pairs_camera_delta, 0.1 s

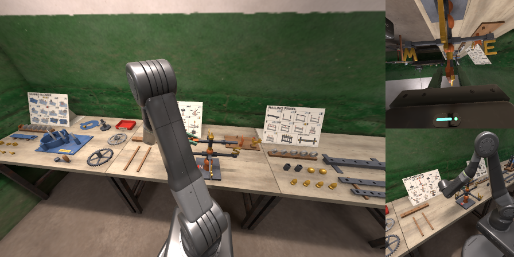R 12 66 705, 91 35 20, 6 -61 79, 36. Base. Head 7 38. Camera 736, 0 -79 -61

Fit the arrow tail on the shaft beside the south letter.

position x=-5 y=-2 z=-1 rotation rx=+0.1 ry=+0.0 rz=-0.1 | base forward=+0 left=+0 turn_left=+0.0 | head pan=-0.1 tilt=+0.0
